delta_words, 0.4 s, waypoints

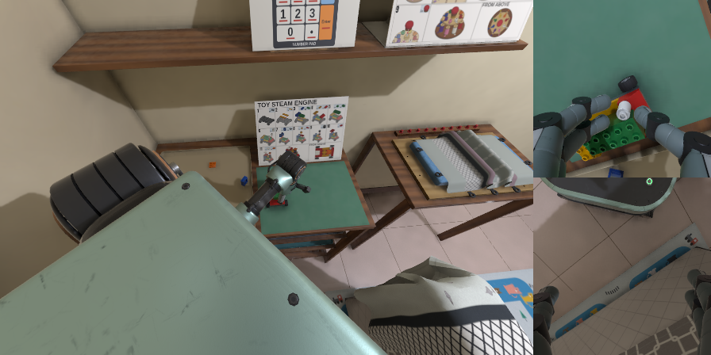R 274 998 -263, 0 100 0, 48 0 87, 126, tips 0 -75 146, 12 74 147, -12 74 147. L 74 700 393, 0 99 14, -45 13 -88, 24, tips 0 21 145, 12 -19 146, -12 -20 146. Base. Head 44 56. Camera 1590, 0 83 56, 100 0 0

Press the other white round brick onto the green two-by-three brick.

R right 0 tipaway 0t500500500i500500500m500500500 L left 64 up 25 away 6 tipnear 4 ccw 18 tipright 2 open 1t500499500i500499500m500500500 B500500500 E499500
